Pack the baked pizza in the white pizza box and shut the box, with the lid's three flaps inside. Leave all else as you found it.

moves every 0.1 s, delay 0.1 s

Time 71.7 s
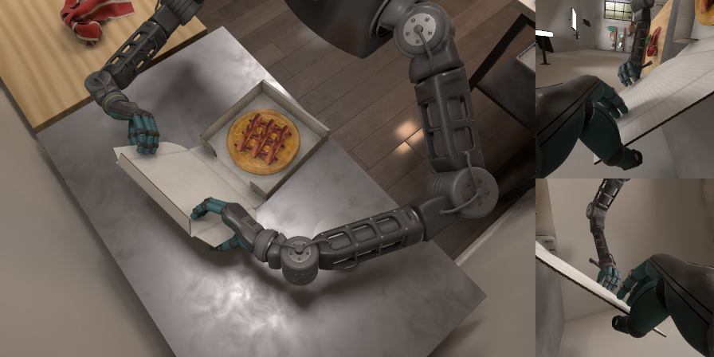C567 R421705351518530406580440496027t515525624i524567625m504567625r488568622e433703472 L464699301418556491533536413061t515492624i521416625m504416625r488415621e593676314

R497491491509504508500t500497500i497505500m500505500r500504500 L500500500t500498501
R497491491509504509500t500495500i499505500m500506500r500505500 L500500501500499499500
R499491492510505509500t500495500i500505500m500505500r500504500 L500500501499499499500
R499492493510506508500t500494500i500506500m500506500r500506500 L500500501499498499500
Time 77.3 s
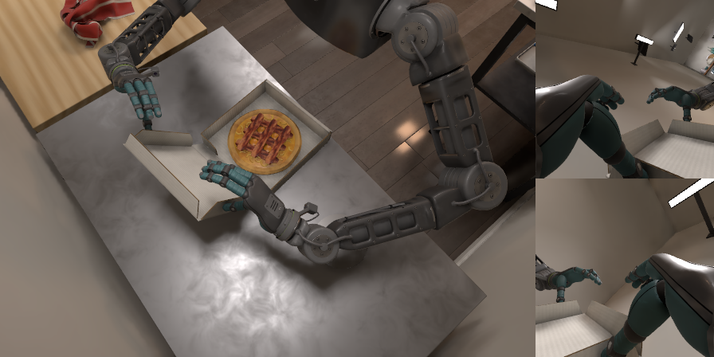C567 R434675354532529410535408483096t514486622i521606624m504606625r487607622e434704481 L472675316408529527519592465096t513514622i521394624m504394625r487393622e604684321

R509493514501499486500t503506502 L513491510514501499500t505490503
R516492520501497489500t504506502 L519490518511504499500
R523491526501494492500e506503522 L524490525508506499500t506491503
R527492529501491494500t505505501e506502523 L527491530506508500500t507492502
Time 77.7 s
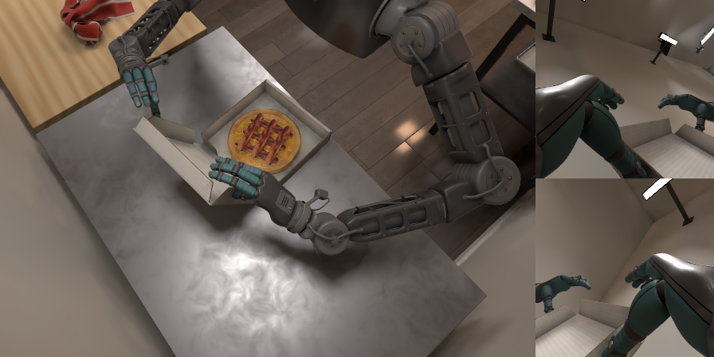C567 R438671360537526411517404479096t513488623i521606624m504606625r487607622e436705489 L478671320409526533522596484096t513512623i521394624m504394625r487393622e611682324

R528495530501490495500 L528492532505509500500
R529498531500490497500t505503501 L528496532504510500500t508494502
R530502531499490498500t505503501 L529500533502511500500
R530505530500489498500t504502500 L528504533501511500500t507496501
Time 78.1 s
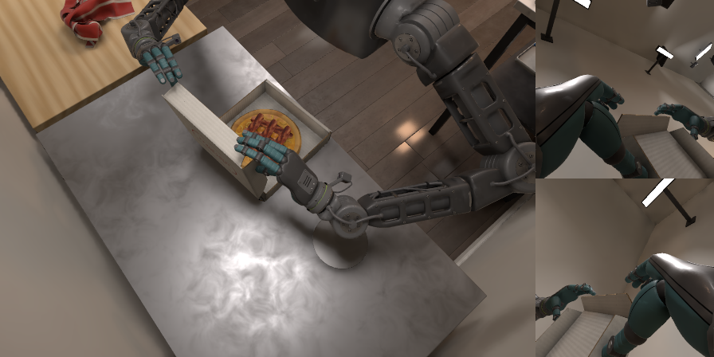C567 R450668373550526417514403478096t515490623i521606624m504606625r487607622e438704500 L491668333414525545522597487096t514510623i521394624m504394625r487393622e621671326

R528507527501489498500t504501500 L525506531501511499500t506497500e508461496
R525507521503489500500 L520506528501511497500t505498500e497450488
R521507514507488501500 L513506523501512493500t504498500
R516507508510488502500t501502500 L507505519500512490500t502498500
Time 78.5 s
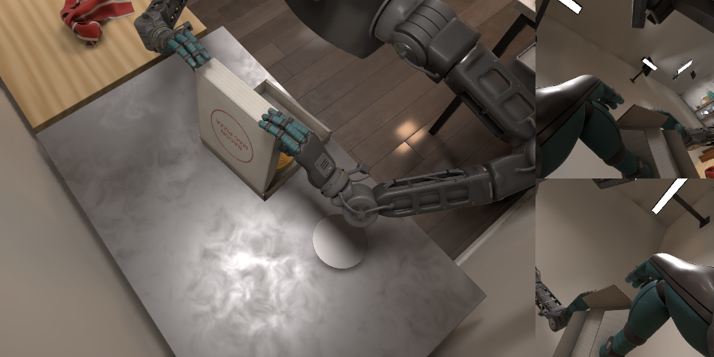C567 R462671385562528427517404477096t518490623i521606624m504606625r487607622e439701509 L502671345424529558524596484096t518510623i521394624m504394625r487393622e624652323

R513507504511489502500 L504505516498511490500e496490495
R512506502510490502500t499503501 L502504514498510490500e494489494
R512506499511490504500t499503501 L499504512497510489500e484476490
R512505496512490506500 L497504513496510488500e476463488
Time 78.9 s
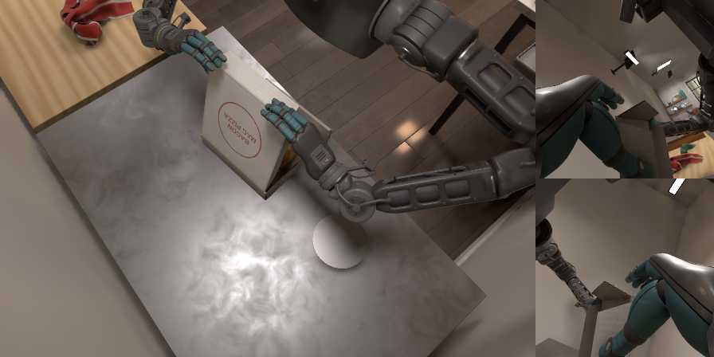C567 R468674388571542443525410465096t518489622i521606624m504606625r487607622e432694508 L504674352439542568536590476096t519511623i521394624m504394625r487393622e621644321

R511506494512489506500t499505501 L495504512495511487500t499497500e470459488
R512506494512489505500t498505501 L494504512495511487500t498496501
R511506495513489504500t497504501 L494505511497511487500t497495501
R509506494513489501500t496504501 L494505509500511486500t496494502
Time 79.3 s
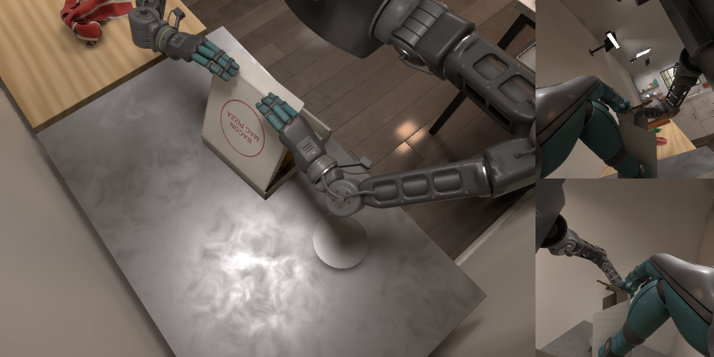C567 R472677387573558464540421454096t518488622i521606624m504606625r487607622e424687500 L504677356460558571548579462096t519513622i521394624m504394625r487393622e610628316

R507506494513489498500 L493505508503511486500
R506506494514489496500t495505501 L492505507505511487500t495493502
R506506494514489495500t494506501 L493506506506511487500t495492501
R506506494513489495500 L493506506505510487500t494491501
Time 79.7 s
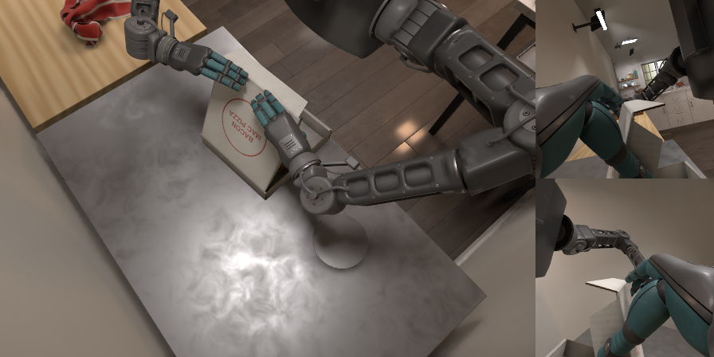C567 R475679387577563490548432444096t518486622i521606624m504606625r487607622e420684489 L503679359486563577557568455096t519516621i521394624m504394625r487393622e593617313

R506505494510491496500t493506501 L494505505505508490500t493492501
R505504496506494497500 L495503504504505494500t493494501
R504503498503497497500t491506500 L497502504503503497500t492494501
R504502498 Lt490493501
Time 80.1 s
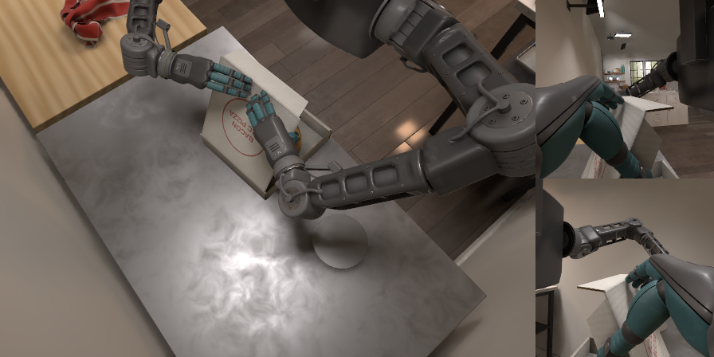C567 R476681386580560510553440440096t519486622i521606624m504606625r487607622e419684480 L502681361505559580563561451096t519514621i521394624m504394625r487393622e580614313

Rt490507501 Lt490492501
Rt490508501 Lt490492501
Rt490508501 Lt489492501
Rt490509501i500499500
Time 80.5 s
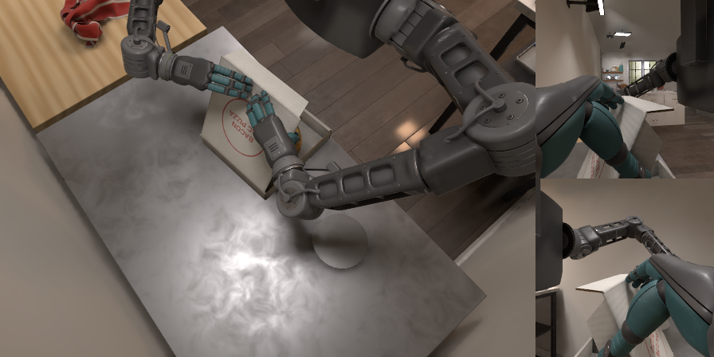C567 R477681386580559511552441439096t517485621i521606624m504606625r487607622e419684480 L502681361507559581563560451096t517514621i521394624m504394625r487393622e579613313

R503502499t489509501 L497501504t489492501
R506504502496499500500e504508501 L500503506499500503500
R510507506494499502500t489508501 L504507510497501505500t489492501
R516513511492500504500 L510512517495501508500
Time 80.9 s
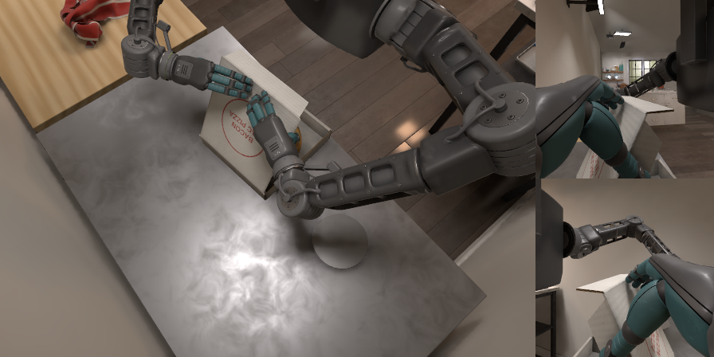C567 R477682386579560511553441439096t516486622i521606624m504606625r487607622e419685481 L503682361507560580563560450096t516515621i521394624m504394625r487393622e580613313

R520517516490500506500i501499500 L514516521493501510500t490491501
R522520518488500508500i501500500 L516520524491501511500t490491501
R522522518487499509500i500501500 L516521524490501512500
R521523517486499510500t492509501 L515523523489501514500
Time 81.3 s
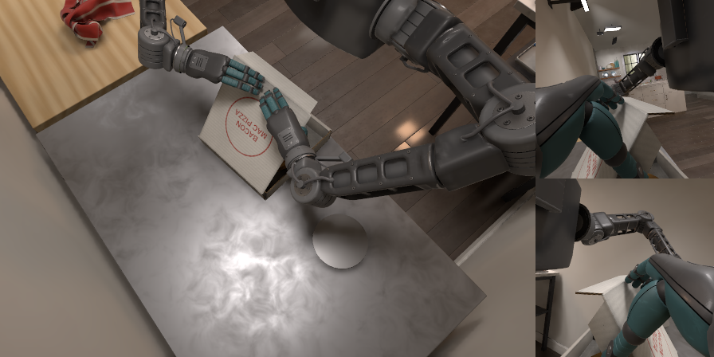C567 R483689393572569502559440446096t513485621i521605624m504606625r487607622e420685489 L509689368500569572556560443096t514515621i521394624m504394625r487393622e586614313

R520524516485499511500t493509501 L514525521488501514500t492491501
R519526515485499510500 L513526520488501513500
R518527513487498509500 L512528518490501512500t493492501
R515528510489498508500 L509529516492502511500
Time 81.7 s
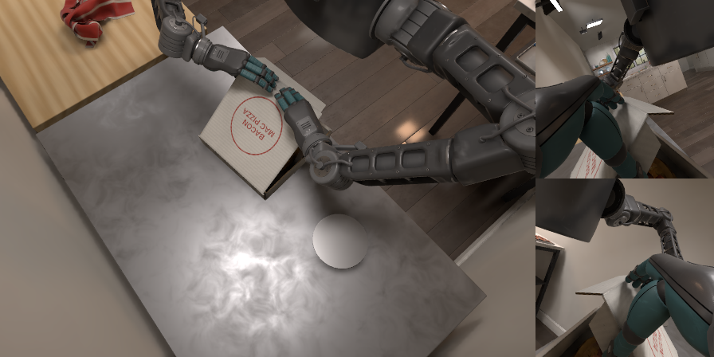C567 R490700400559580488569442457096t513486621i521606624m504606625r487607622e422685499 L516700375487580558545557432096t513514621i521394624m504394625r487393622e595618314

R513526507491499506500t494507501 L507527513493502509500
R510520504494499504500t495507501 L504521510495501506500
R508513502496498502500 L501514507498501504500t494492501
R505506499497498500500 L499507504
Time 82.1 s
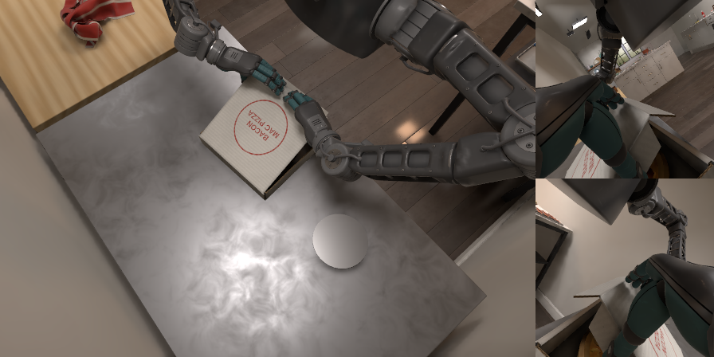C567 R494710404550584479576446463096t513485621i521606624m504606625r487607622e425685505 L520711379478584549539554425096t513514622i521394624m504394625r487393622e598624313

R504502498t495508501 Lt495493501
Rt496508501 Lt495493501
hold
hold
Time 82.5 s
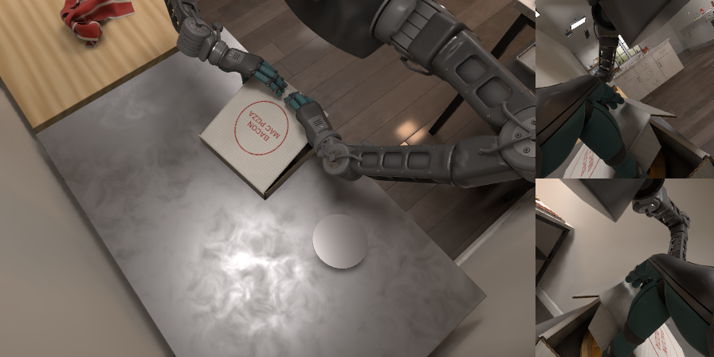C567 R494712405549584478576446464096t514486621i521606624m504606625r487607622e425686506 L520712379477585548538553424096t514514622i521394624m504394625r487393622e598625312

Lt495493501
hold
hold
Rt495507501
hold
Lt495493501
Rt496507501
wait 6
Lt495494501
hold
hold
hold
hold
Lt496493501
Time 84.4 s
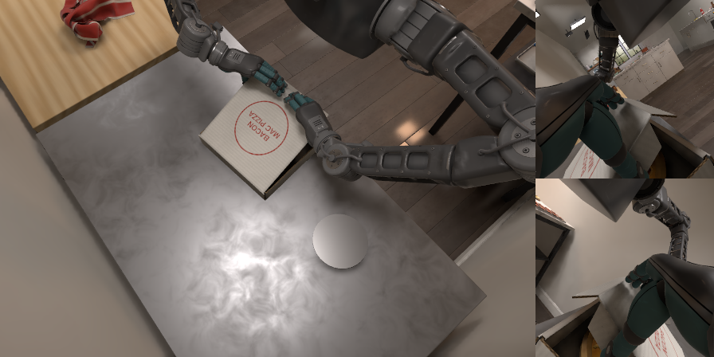C567 R494712404549584478577446464096t515486621i521606624m504606625r487607622e425686506 L520712379477584548538553424096t515514622i521394624m504394625r487393622e598625312

hold
Rt496506501
Lt496494501
Rt497506501 Lt496494501
Lt496494501
Lt496494501
hold
hold
Lt496494501
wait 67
R499500500 L501500499
R494499503 L503499495
R488497507 L506497489
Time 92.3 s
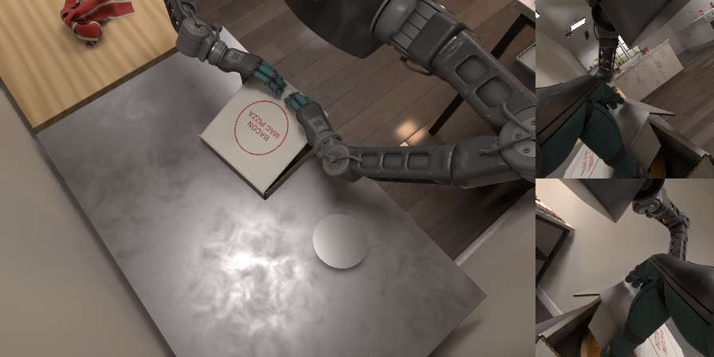C567 R494712405549584478576446465096t515488622i521606624m504606625r487607622e425686506 L520712379477584548537554424096t515512622i521394624m504394625r487393622e598625312

R481493508 L508492483
R479482505 L505481480
R481471501499499500500t500508503i500492502m500494500r500494500 L500472479t499499500
R487468498499496502500t502506503i500483502m500488500r500488500 L494472481498500500500t502502501
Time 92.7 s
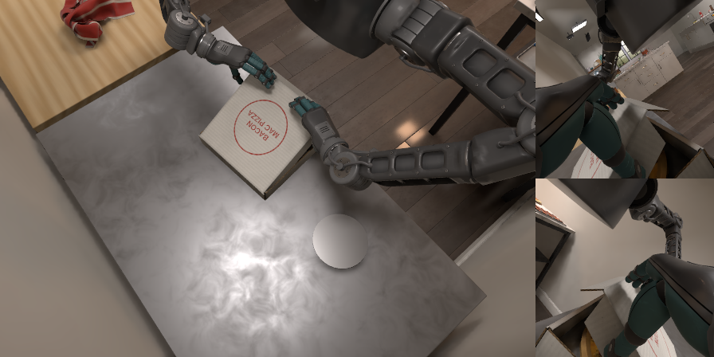C567 R486706407550584478576445465096t513492622i521606624m504606625r487607622e424681510 L523706372476584549537554425096t512508623i521394624m504394625r487393622e604621315

R496472496499493505500t502504502i500485501m500489500r500489500 L489478484497499498500t503503501
R506482495499490508500t501499500i500490500m500489500r500489500 L484490486496497497500t502503500
R513491495498487509500t501502500i500503500m500501500r500495500 L480502487495496496500
R516496496498485510500t501513501i500498501m500499500r500496500 L478509487494495496500
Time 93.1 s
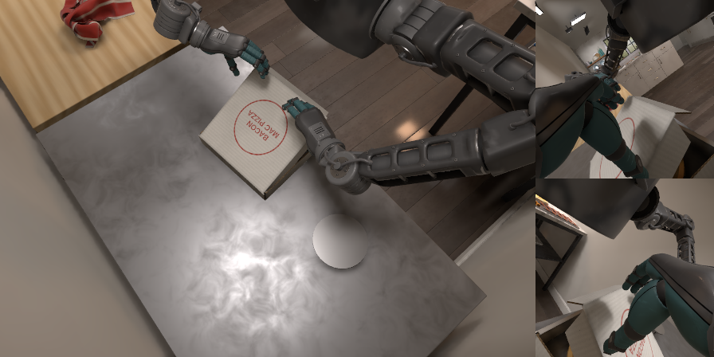C567 R486696406544588482584452476079t515496625i521589626m504592626r487592622e421679504 L517699365478587544541549423096t515512623i521394624m504394625r487393622e603613319

R517497497498484511500t500508500i500497500m500495500r500496500 L478511487494495496500
R517497497498484511500t500507499i500499499m500495500 L478511487494495496500
R518497496498485511500t500498499i500500499m500495500 L478510488494496496500
R518498497498485511500t500501499i500499499 L478510488494496496500
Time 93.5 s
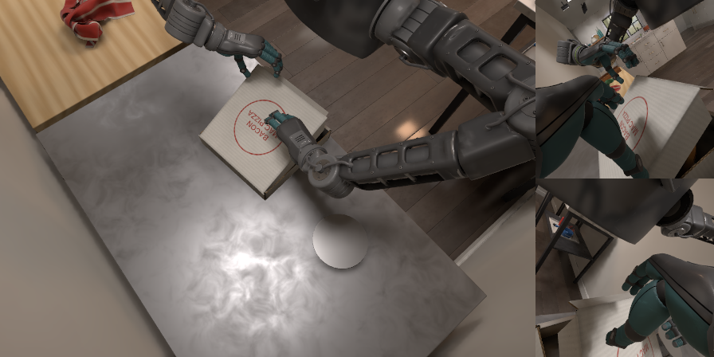C567 R493695405533594489594466498067t515506625i521588626m504589626r487588622e418681487 L508704359481592535549539422096t515512623i521394624m504394625r487393622e593611316

R517498497498485511500t500507500i500494500m500496499 L478510488493495496500
R517497497497485510500t500501500i500499500m500499500 L478511488493495496500
R517497497497485510500t500499500 L479511488494495496500
R517497497498485511500 L479511488494495496500
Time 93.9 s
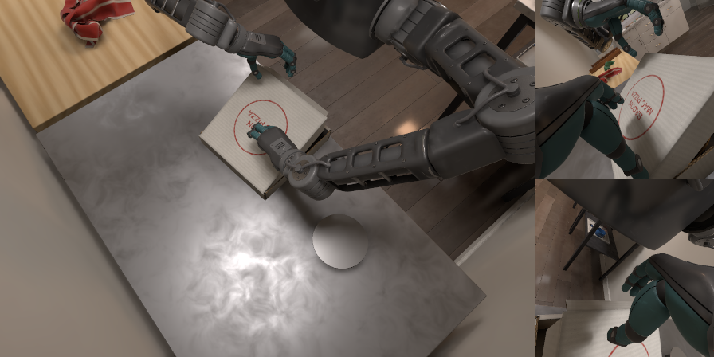C567 R500694403520598491596482521062t515509625i521586625m504586625r487588622e417679469 L498709353485596524556528422096t515512623i521394624m504394625r487393622e582609315

R517497497498485511500 L479510488494496496500e475498500
R517497497498485511500 L479510488494496495500e477501500
R517498497498485511500 L478511488493495495500e479503500
R518498497498485511500 L478511487493495496500e479504500
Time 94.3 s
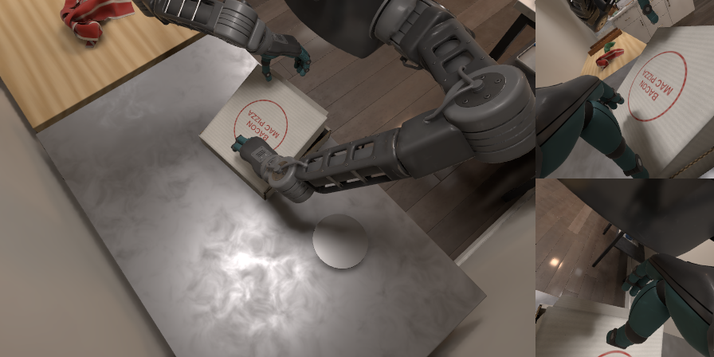C567 R506693402505599491590499543065t515507624i521587625m504587626r487588622e420674450 L489714347491599515563517424096t515512623i521394624m504394625r487393622e571608315

R518498498497485510500 L478511487494495496500e477503501
R517498498497485510500 L479511488494496496500e476503502
R517499499498485510500 L479512489494496496500e480507500
R515502500498488509500 L483516490495496497500e485514496
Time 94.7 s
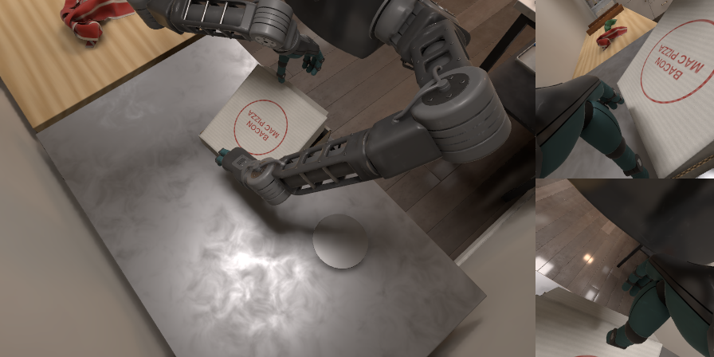C567 R513692400491599487577515562065t515507624i521587625m504587626r487588622e427668433 L480719342497600505569506428096t515512623i521394624m504394625r487393622e560609316

R513506501499491506500 L489521493496497498500e490519494
R509509502499495503500 L496525499e493520493
R505511504 L502525504499499499500e495518494
R503510504500500500500 L506519507
